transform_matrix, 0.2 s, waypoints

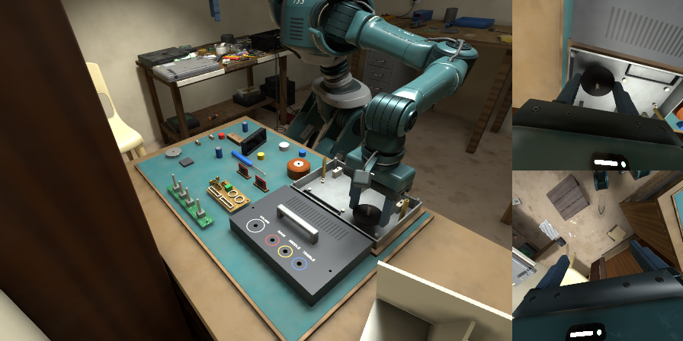R 357 -215 307, 0 0 -100, 0 100 0, 110. L 203 684 52, 1 0 -100, 42 -91 0, 58. Base. Camera 501 1058 477, -16 -80 -58, -97 24 -6
right matrix: -1.000 0.000 0.000 0.357 0.000 1.000 0.001 -0.215 0.000 0.001 -1.000 0.307; gripper: 0.110
left matrix: 0.910 0.415 0.007 0.203 0.415 -0.910 0.003 0.684 0.007 0.000 -1.000 0.052; gripper: 0.058
base: 0.000 0.000 0.000

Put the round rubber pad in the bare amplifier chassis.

left matrix: 0.910 0.415 0.007 0.203 0.415 -0.910 0.004 0.684 0.008 -0.001 -1.000 0.033; gripper: 0.048
